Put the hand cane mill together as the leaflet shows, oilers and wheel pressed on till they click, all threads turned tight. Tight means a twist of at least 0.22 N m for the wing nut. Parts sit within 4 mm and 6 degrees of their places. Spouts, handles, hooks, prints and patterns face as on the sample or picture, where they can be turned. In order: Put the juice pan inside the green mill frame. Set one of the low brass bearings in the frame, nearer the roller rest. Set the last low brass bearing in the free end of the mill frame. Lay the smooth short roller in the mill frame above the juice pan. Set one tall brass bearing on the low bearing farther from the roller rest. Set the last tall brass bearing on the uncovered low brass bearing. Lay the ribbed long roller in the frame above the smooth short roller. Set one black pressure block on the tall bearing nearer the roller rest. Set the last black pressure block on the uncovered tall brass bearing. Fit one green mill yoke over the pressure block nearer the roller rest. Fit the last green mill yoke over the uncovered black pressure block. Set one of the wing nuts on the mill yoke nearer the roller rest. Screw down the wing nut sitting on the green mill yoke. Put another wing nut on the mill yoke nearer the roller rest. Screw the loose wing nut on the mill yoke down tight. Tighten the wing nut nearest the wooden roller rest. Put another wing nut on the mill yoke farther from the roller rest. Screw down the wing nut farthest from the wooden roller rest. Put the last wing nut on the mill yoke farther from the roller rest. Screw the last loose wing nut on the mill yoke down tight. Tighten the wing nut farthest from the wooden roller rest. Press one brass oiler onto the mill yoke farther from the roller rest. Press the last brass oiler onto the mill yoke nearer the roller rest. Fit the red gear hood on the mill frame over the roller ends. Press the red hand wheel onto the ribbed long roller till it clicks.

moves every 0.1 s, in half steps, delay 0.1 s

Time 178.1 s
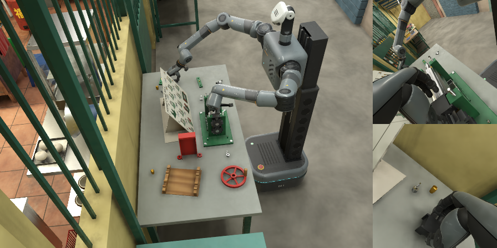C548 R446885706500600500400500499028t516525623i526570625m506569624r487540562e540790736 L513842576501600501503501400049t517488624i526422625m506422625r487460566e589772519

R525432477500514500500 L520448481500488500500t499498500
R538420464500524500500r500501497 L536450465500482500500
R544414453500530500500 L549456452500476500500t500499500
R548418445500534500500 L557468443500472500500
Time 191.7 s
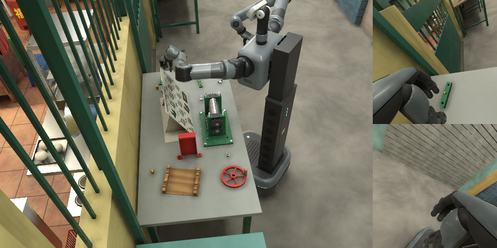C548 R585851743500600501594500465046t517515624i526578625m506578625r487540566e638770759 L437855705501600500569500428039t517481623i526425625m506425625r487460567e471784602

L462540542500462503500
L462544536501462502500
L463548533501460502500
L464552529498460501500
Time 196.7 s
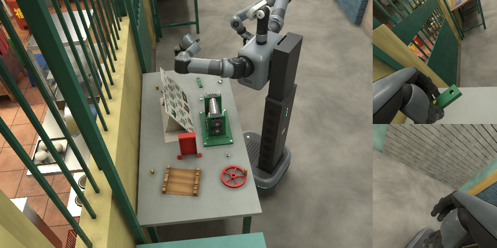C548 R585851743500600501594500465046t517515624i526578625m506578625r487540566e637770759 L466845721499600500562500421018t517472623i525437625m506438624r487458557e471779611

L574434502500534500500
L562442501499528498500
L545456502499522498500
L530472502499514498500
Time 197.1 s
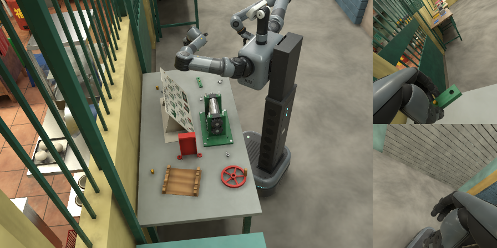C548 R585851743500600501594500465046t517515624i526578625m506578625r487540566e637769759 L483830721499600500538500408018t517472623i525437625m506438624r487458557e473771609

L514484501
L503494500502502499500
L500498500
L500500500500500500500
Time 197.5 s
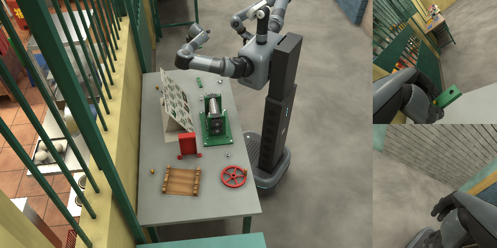C548 R585851743500600501594500465046t517515624i526578625m506578625r487540566e637770759 L486828721500600500534500406018t517472623i525437625m506438624r487458557e473771609

hold
B500500504
B499500511
B498500520
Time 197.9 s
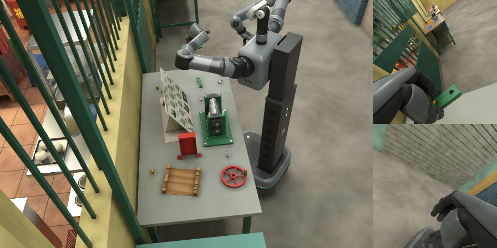C548 R585851743500600501594500465046t517515624i526578625m506578625r487540566e636770759 L486828721500600500534500406018t517472623i525437625m506438624r487458557e474771608

L499498496 B497500529
B497500536
L499498496 B496500543
R499500498 B495500549
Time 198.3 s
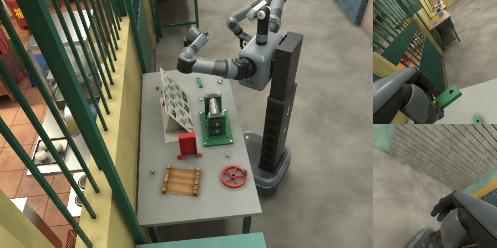C548 R576851741500600501597500474046t517515624i526578625m506578625r487540566e625770762 L479828710500600500543500410018t517472623i525437625m506438624r487458557e479771595

R499500498 B495500555
B494500560
L499498498 B494500566
B493500571
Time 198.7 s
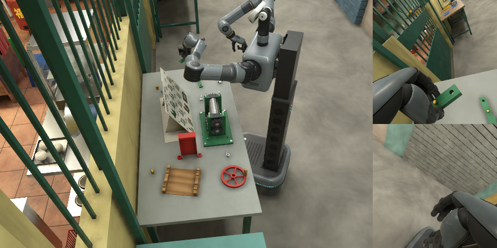C548 R561851735500600501600500491046t517515624i526578625m506578625r487540566e604769765 L471828688500600500557500418018t517472623i525437625m506438624r487458557e491771573

L500498497 B493499575
B493499578
B493499581
R499500498 B492499582
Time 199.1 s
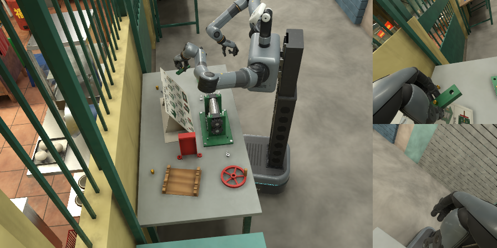C548 R543851724500600501599500514046t517515624i526578625m506578625r487540566e578769762 L466828657500600500575500433018t517472623i525437625m506438624r487458557e512771550

B492499583
B492499584
B492499584
B492499582
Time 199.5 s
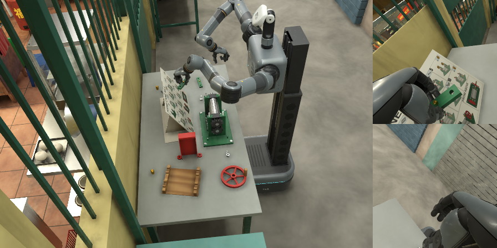C548 R526852706500600501593500538046t517515624i526578625m506578625r487540566e550769752 L468828623500600500589500454018t517472623i525437625m506438624r487458557e540771530

B492499580
R501498502 B493499576
B493499573
B494499568
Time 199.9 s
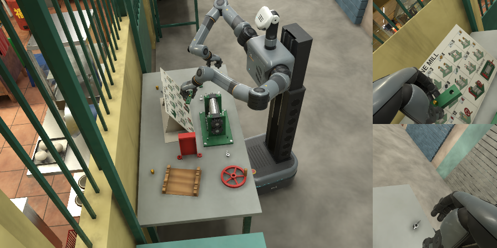C548 R515851687500600501581500559046t517515624i526578625m506578625r487540566e528769737 L479828592500600500597500477018t517472623i525437625m506438624r487458557e570771519

R501500502 B494499564
B495499558
L500498503 B495500552
B496500545
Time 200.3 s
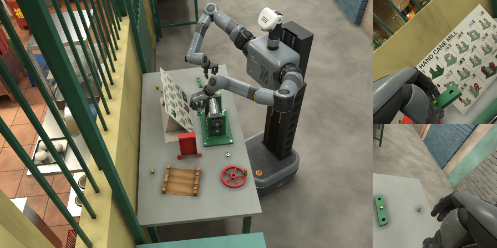C548 R510851670499600501568500573046t517515624i526578625m506578625r487540566e513769723 L492828570500600500600500495018t517472623i525437625m506438624r487458557e594771515

B496500539
B497500532
R501500502 B498500525
B499500517
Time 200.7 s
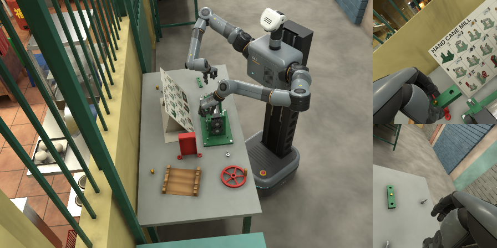C548 R509851660499600500560500580046t517515624i526578625m506578625r487540566e507769714 L502828558500600500600500507018t517472623i525437625m506438624r487458557e607771515

R500500503 L498498504 B499500509
hold
hold
L500498500
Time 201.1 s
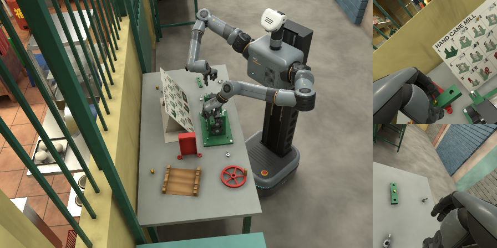C548 R508851658499600500558500582046t517515624i526578625m506578625r487540566e506770712 L504828556500600500600500509018t517472623i525437625m506438624r487458557e609771516

hold
hold
hold
hold
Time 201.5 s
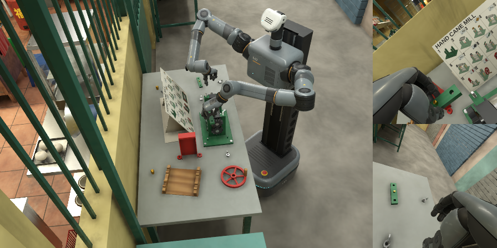C548 R508851658499600500558500582046t517515624i526578625m506578625r487540566e506770712 L504828556500600500600500509018t517472623i525437625m506438624r487458557e609771516

R498504510500504500500t500503500i500497500m500497500 L503498503500504500500
R493508523500510500500t500505500i500498500 L502498506500510500500
R487514541500516500500t501515497i499493499m500493498r500500498 L505498509500518500500
R482518556500522500500t500503500i500498500m500498500r500500501 L505498512500526500500
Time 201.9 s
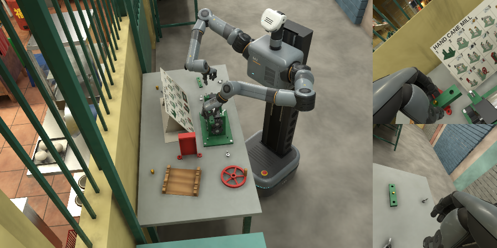C548 R507853661499600500562500579040t517519624i526576625m506575625r487540566e508770715 L504828557500600500600500504018t517472623i525437625m506438624r487458557e610771516

R475524570500528500500t500497500i500501500m500501500r500500501 L505496516500532500500
R472530580500532500500i500502500 L507496518500534500500
R470532584500534500500i500501500 L508498516500536500500
R471534581500534500500e545502530 L508498516500536500500
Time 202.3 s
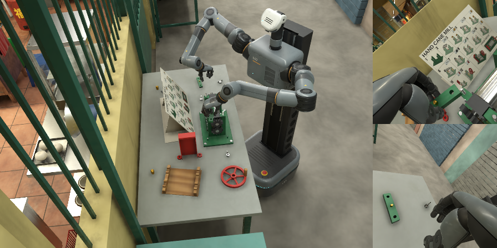C548 R501859679500600500580500561039t517519623i526575624m506575624r487540567e521776728 L506828561500600500597500476018t517472623i525437625m506438624r487458557e611772515

R472536580500534500500e532494517 L508500516500536500500e498500501
R472540577500534500500 L507500518500536500500e497500500
R473548571501532502500 L507498518500536500500e492506499
R478556565501532502500 L508500516500536500500e492510499
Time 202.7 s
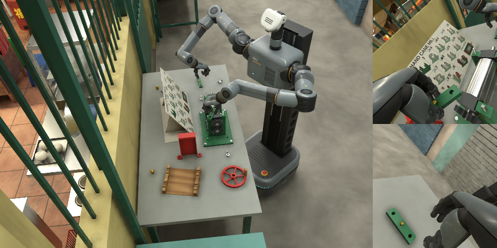C548 R494869696500600500592500538040t517519623i526575625m506575624r487540567e526775731 L507828564500600500587500451018t517472623i525437625m506438624r487458557e610773515

R482556551500530500500 L507500515500536500500e489514499
R486550537500526500500 L507502515500536500500e484514500
R492538522500518503500 L508502516500536500500
R497526513500510503500 L510502515500536500500
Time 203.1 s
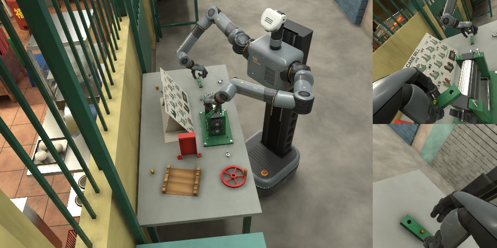C548 R491879704500600500598500521040t517519623i526575625m506575624r487540567e523775729 L509828568500600500573500431018t517472623i525437625m506438624r487458557e608775515

R499512506 L510502515500536500500
L508502516500536500500
R500500500500500500500 L507504515499536498500
L506506513499536498500
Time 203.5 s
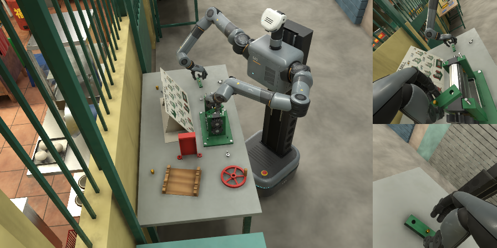C548 R491881705499600500598501518040t517519623i526575625m506575624r487540567e522776729 L511829571500600500551500414018t517472623i525437625m506438624r487458557e604779515

L506508513500536500500e475512507
Re496494495 L507508512500536500500e476508509
L508510509500536500500
L505514509500534500500
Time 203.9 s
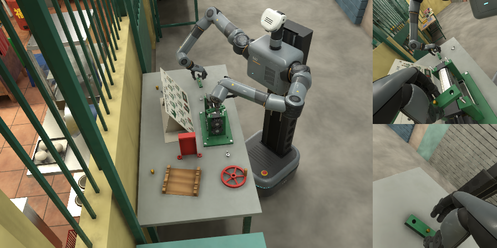C548 R491881705500600500598500518040t517519623i526575625m506575624r487540567e521775728 L512831574500600500522500402018t517472623i525437625m506438624r487458557e597783517

L502518506500528500500
L503518503499520498500
L503514503499512498500
L501510502500506500500
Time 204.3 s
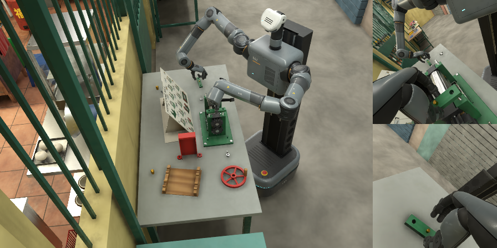C548 R491881705500600500598500518040t517519623i526575625m506575624r487540567e521775728 L513835575501600500506500400018t517472623i525437625m506438624r487458557e593786519

hold
hold
hold
L500502503499502498500
L501504504497502497500
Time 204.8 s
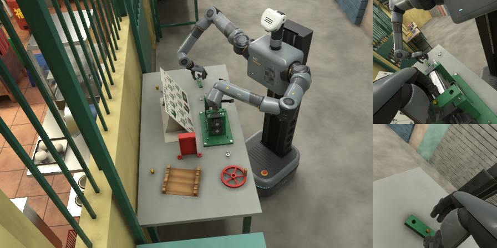C548 R491881705500600500598500518040t517519623i526575625m506575624r487540567e521775728 L513836575501600500505500400018t517472623i525437625m506438624r487458557e592787519

L499508506497502497500m500514494r500499499
L499510506500502497500
L501510502500502497500
L502506499
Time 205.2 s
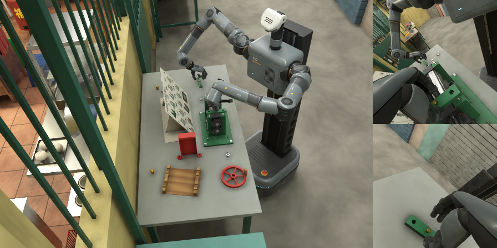C548 R491881705500600500598500518040t517519623i526575625m506575624r487540567e521775728 L513838576503600499503499400018t516472623i525437625m506438624r486457556e590788520

L500502500
hold
hold
R503512497 L500506500
